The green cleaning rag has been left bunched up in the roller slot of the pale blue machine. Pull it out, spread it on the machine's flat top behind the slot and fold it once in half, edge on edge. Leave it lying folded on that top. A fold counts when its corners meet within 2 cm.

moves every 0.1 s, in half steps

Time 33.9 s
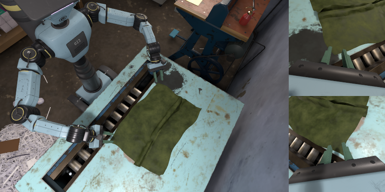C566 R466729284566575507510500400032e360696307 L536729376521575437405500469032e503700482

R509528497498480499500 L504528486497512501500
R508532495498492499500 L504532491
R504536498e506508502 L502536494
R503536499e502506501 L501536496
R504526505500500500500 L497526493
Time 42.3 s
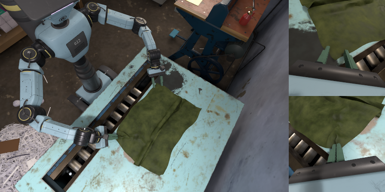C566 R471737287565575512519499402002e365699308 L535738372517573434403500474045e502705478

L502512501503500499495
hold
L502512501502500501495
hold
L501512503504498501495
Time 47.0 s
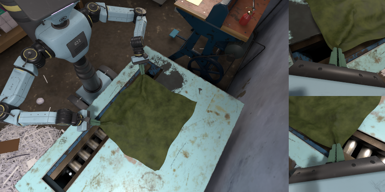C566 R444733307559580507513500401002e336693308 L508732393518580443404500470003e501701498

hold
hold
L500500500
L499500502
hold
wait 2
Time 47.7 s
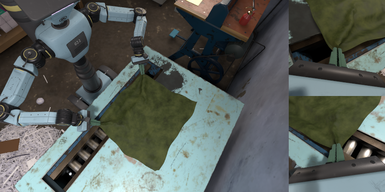C566 R444733306559580508513500401002e336693308 L508732393518580443404500471003e501701498

R502474497499502497500 L504476498497500498500
R506448494500504493500 L509448494492498497500
R511424490502504489500 L513424492491498496500
R515408488502506487500e507476497 L515410488489496495500
R518398488500506486500e509472497 L518400488486496496500
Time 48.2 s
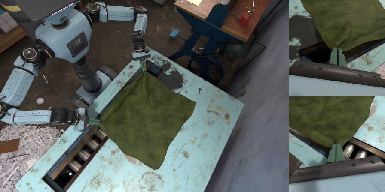C566 R446718304565576506509500400002e336690308 L511717391521575438405500469003e502696497

R517394489501506484500 L517396489486496496500
R516396486501506484500 L517398489486496496500
R516396486501506484500 L518398488486496496500
R515396488502506487500 L518398488487496494500e505458484
R515392488500506486500 L515396491485498493500
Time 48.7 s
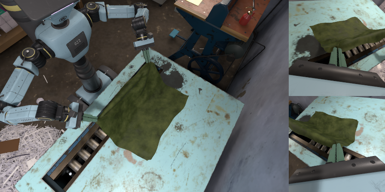C566 R451688301576565503504500400002e341684306 L515689387526566429406500466003e504686493

R514394490501506484500e520470499 L513396492484496495500
R511392490501506484500 L513394492486496496500
R508394491500508486500 L512396493487496494500
R507396493500508486500 L508398495487496494500
R506392494498508484500 L507396497487496494500
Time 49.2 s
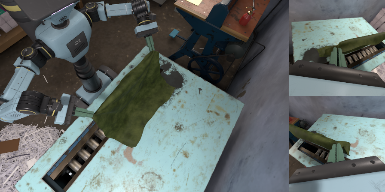C566 R454659299584554498498500400002e349676306 L518660385531554422407500463003e504675488

R502394497497508486500 L504398498487496494500
R502394497499508487500 L504398498487494494500
R504394498500508486500 L504398498487494494500
R502396497498506484500 L506400499487496494500
R501404496499506487500 L504408501487496494500
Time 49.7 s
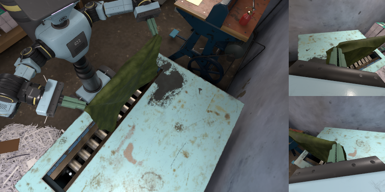C566 R455630298590543492491500400002e358664308 L520632385537543418409500459003e502663481

R502422497499506490500 L503424499489496495500
R501446498498506492500 L503448499492498497500
R501472498 L503474499
L500492500
hold
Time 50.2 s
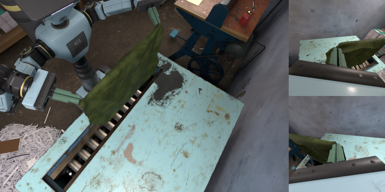C566 R455617297592537489488500401002e362658311 L520620384539538416409499458003e500657478

hold
hold
hold
hold
hold
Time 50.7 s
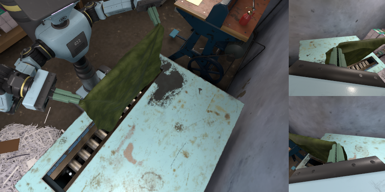C566 R455617297592537489488500401002e362658311 L520620384539538416409500458003e500657478

hold
hold
hold
hold
hold
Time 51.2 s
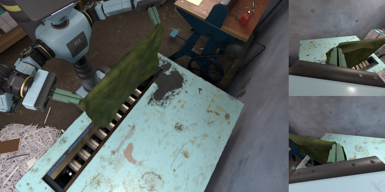C566 R455617297592537489488500401002e362658311 L520620384539538416409500458003e500657478

hold
hold
hold
hold
hold
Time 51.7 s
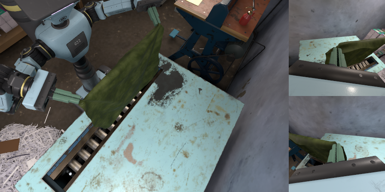C566 R455617297592537489488500401002e362658311 L520620384539538416409500458003e500657478

hold
hold
hold
hold
hold
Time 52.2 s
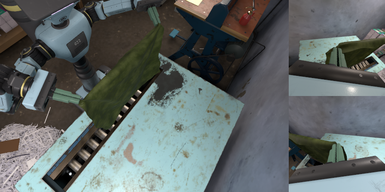C566 R455617297592537489488500401002e362658311 L520620384539538416409500458003e500657478

hold
hold
hold
hold
hold
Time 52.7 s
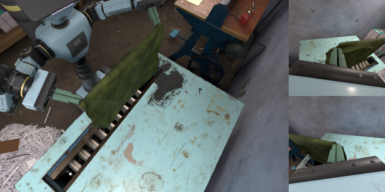C566 R455617297592537489488500401002e362658311 L520620384539538416409500458003e500657478

hold
hold
hold
hold
hold
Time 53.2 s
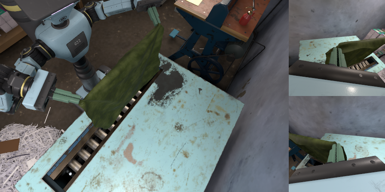C566 R455617297592537489488500401002e362658311 L520620384539538416409500458003e500657478

hold
hold
hold
hold
hold
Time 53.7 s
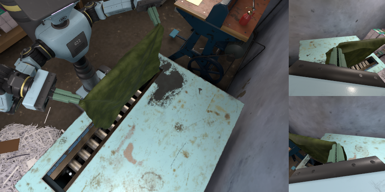C566 R455617297592537489488500401002e362658311 L520620384539538416409500458003e500657478

hold
hold
hold
hold
hold
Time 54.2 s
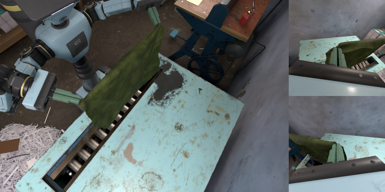C566 R455617297592537489488500401002e362658311 L520620384539538416409500458003e500657478

hold
hold
hold
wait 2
R516506486500502500500 L518510488500498500500
R535516472500506500500 L536520473500496500500
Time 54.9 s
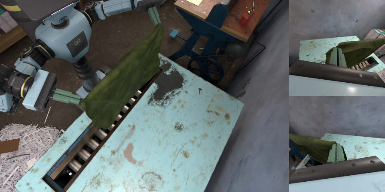C566 R456617296592537488488500401002e363658311 L521620383539538416409500458003e500657477

R547522464500508500500 L549528465500496500500
R548522462500508500500 L551530466498496499500
R544526465500508500500 L548532467499496497500
R546532463498508499500 L548536467500496500500
R547542461499508497500 L549546465500494500500
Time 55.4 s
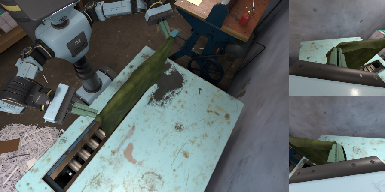C566 R469625287591538482481500402002e371659312 L534629374542538417411500455003e500661471

R548552462500510500500 L549554465500492500500
R548556462500512500500 L551558466500492500500
R546558463500510500500 L551558466500492500500
R546562463500510500500 L550560468500492500500
R544560462498512499500 L548562467498492499500
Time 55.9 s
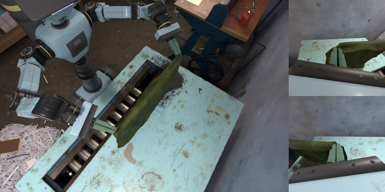C566 R483641277589538475473500404002e378665312 L547645364547538420414500450003e501668464

R546560463498512499500 L550560468498490499500
R544560465500510500500 L548562467501490498500
R542562465500510500500 L546562470501492498500
R539564466498512499500 L543562473500492500500
R537564469499510497500 L541564474498492499500
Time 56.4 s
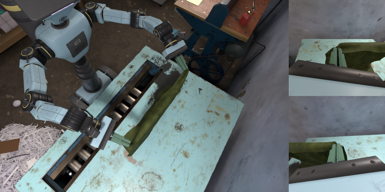C566 R495658267587537467464500407002e387672314 L560662354552538423417500444003e499674455

R534562470499508494500 L537562476495494497500
R530562472497506493500 L533564479495494497500
R528562475496506495500 L533562483495494497500
R525564476497508493500 L530564484495494497500
R524564478497508493500 L530564484494496494500
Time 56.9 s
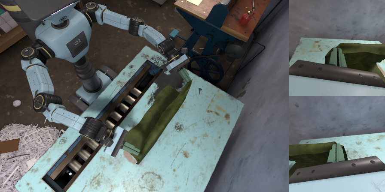C566 R504676261586532461459500409002e393680316 L568679348556533424420500440003e497682449

R521556478496506495500 L526556486496496495500
R516542482498504496500 L520544491497496498500
R508522488 L512522496
L506508502
hold
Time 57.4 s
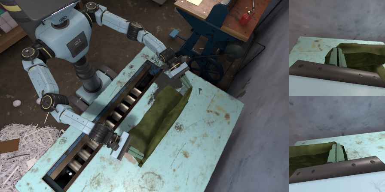C566 R508685258586529459457500410002e398684319 L572689345558529424421500439003e495686445

R497498498
L503498502500498500500
R496498495
hold
hold
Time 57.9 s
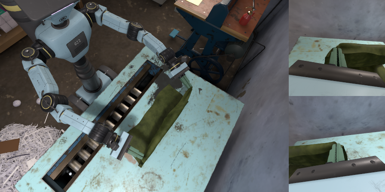C566 R508686258586529459457500410002e398684319 L572689345558529424421500439003e495686444

hold
hold
hold
hold
hold
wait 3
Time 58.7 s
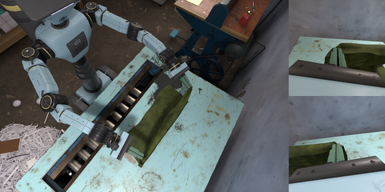C566 R508685258586529459457500410002e398684319 L572689345558529424421500439003e495686444

Le504490505
hold
hold
hold
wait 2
Re498500499 L502496504e506446513
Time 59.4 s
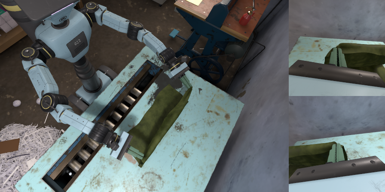C566 R508685258586529459457500410002e398684319 L572689344558529424421500439003e495685445

Le504436517
Le501448513
Re497492498 Le499470504
hold
Re492480497
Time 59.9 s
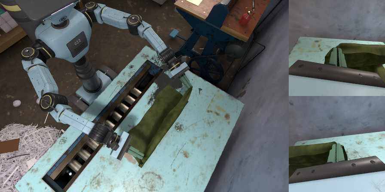C566 R508685258586529459457500410002e397683319 L572689345558529424421500439003e495675447

Re492470495
hold
Re494476498
Re496472499
R498496496e499474502
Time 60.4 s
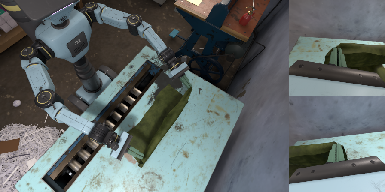C566 R508686258586529459457500410002e396677318 L572689345558529424421500439003e495675447

Re501478503
R496496495e498476503
Re499476504
R498498496500502500500
Re503480507
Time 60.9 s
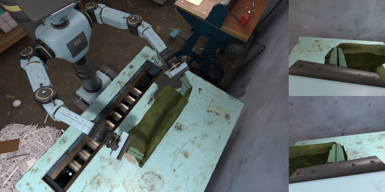C566 R508686258586529459457500410002e396672319 L572689345558529424421500439003e495675447

hold
Re503480507
R498498496
Re505484508
R498498496
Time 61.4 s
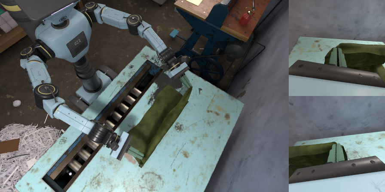C566 R508686258586529459457500410002e397667320 L572689345558529424421500439003e495675447

Re506484509
hold
Re503488507
R499490497498504496500 L505490503497496498500
R504464498495508490500 L511466505492492495500
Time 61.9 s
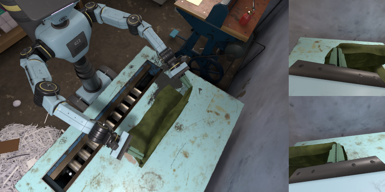C566 R508684258586527457456500410002e398664322 L572687345560527425422500438003e495675447

R510440499492510483500 L517442506486490489500
R517430499490512479500 L521432509482488484500
R523438501488512478500 L525440509482486484500
R525464497489514481500 L531468508484484487500
R525492495489518483500e538530522 L530494505488484490500e487528472
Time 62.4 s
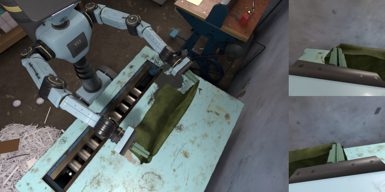C566 R514671259585508448448500414002e404662328 L577675346570509429429500430003e494674445

R523510494492520487500e537532520 L528510504489484491500
R520524494493520488500 L528516509491486492500
R518554498496514495500 L525546509497490498500
R509552494500508500500 L518552505501494503500e486514477
R501554496503504502500e504534498 L510550507502494504500e494506491
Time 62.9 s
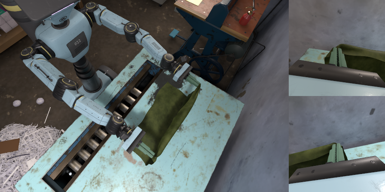C566 R520681259580502440440499420002e413673332 L582684346575504434434500425003e490681437

R495552497505502503500e498528489 L505548510504496505500
R496558495506502506500e498528492 L506558509506496506500
R501556496506502506500e500530500 L506556509506496506500
R498550496504502505500e503528502 L505550508503496507500
R496532495e502520501 L505530508
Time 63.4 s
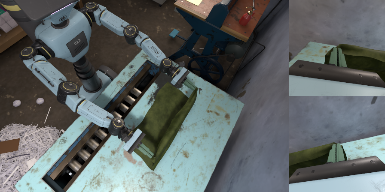C566 R520695259580508440440500420002e413681332 L582698346575510435434500425003e490686437

R496516495502502501500e500510500 L505516508502498501500
hold
hold
hold
hold
hold
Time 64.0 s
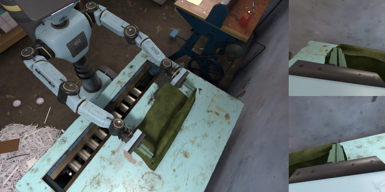C566 R520696259580509440440500420002e413683332 L582699346575511434434501425003e490687437

hold
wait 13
R488516504503492509500 L496512514507504507500e524492537
R479532515510480518500 L483526522515514514500
R474534519511476519500 L476528525517518518500
R475534517511476519500 L475534524520516518500
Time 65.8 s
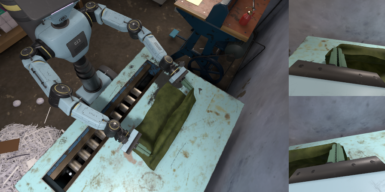C566 R517701262585520451450498413002e405676325 L579703349567522429427501431003e496682446

R480530513508480517500 L480532523518512516500e506448523
R484524514506486513500 L485524519513510513500
R487520513507488512500 L489518517511508509500
R488516511508488510500 L490516515509506508500
R487520513507486512500 L487520516510510511500
